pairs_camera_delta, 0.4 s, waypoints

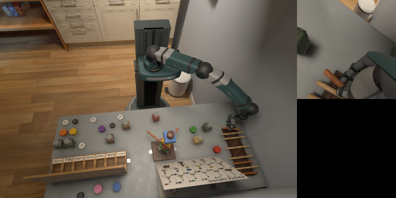R 567 201 1116, -9 91 39, 2 -39 92, 6, tips 15 36 124, 21 57 125, 3 57 126. Base. Camera 1115, 3 -51 -86

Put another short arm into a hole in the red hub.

position x=-51 y=+3 z=-55 rotation rx=-2.4 ry=+13.8 rz=+21.2 grip=-6 thumb thumb_x=+2 thumb_y=+19 thumb_z=-7 index index_x=-1 index_y=-12 index_z=-5 middle middle_x=+1 middle_y=-7 middle_z=-3
